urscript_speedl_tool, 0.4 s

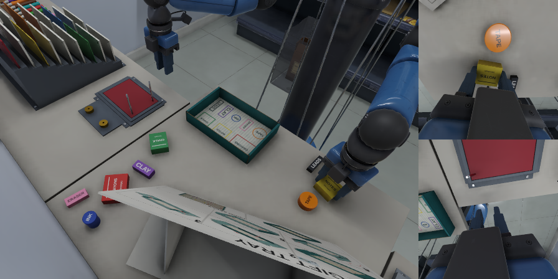R -122 495 662, 0 100 -1, -75 0 66, 26. L 329 561 291, 0 100 0, -54 0 84, 49. Base. Camera 1384, 3 79 61, 100 -4 0

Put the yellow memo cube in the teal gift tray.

speedl(in_tool([0.000, 0.000, 0.000, 0.00, 0.00, 0.00]), a=5) # right
rq_move(184) # right
speedl(in_tool([0.001, 0.005, -0.090, 0.00, 0.00, 0.00]), a=5) # left
rq_move(132) # left
set_base([0.000, 0.000, 0.000])
